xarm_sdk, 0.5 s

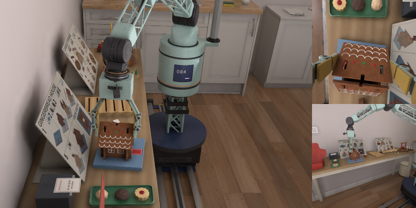R 987 -431 137, 8 -1 -100, -14 -99 0, 135. Base. Camera 2137 -440 944, -86 12 -50, 10 99 6
arm.set_servo_cartesian([986.7, -430.7, 137.3, -179.9, -4.9, -8.1])
arm.set_gripper_position(651)
base.move(0.0, 0.0, 0.0)

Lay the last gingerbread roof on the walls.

arm.set_servo_cartesian([982.9, -428.8, 132.8, -179.7, -5.5, -7.3])
arm.set_gripper_position(608)
base.move(-0.1, 0.0, 0.0)
